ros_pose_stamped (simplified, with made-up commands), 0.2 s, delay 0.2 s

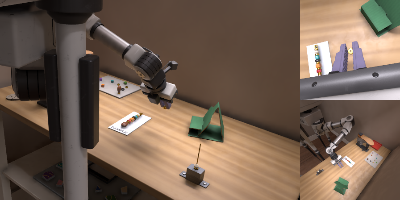R 636 -230 113, 61 -19 -77, -30 -95 0, 12. Base. Camera -351 -400 572, 89 20 -41, 26 -96 9
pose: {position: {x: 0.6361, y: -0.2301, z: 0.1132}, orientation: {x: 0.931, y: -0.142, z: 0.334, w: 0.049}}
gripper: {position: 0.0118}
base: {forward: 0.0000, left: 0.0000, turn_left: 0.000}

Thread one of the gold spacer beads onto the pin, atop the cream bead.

pose: {position: {x: 0.5494, y: -0.2933, z: 0.1283}, orientation: {x: 0.923, y: -0.186, z: 0.330, w: 0.068}}
gripper: {position: 0.0000}
